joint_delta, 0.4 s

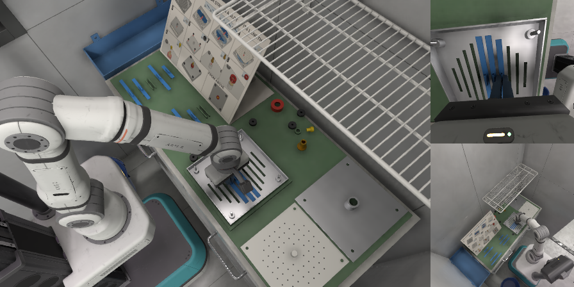R joints 26 10 125 1 45 -116, 420 -170 37, 1 0 -100, -100 -1 -1, 3. Torso joints 358. Base. Camera 261 -434 868, 21 41 -89, 80 -60 -9

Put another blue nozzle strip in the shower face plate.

R500501500500498500515
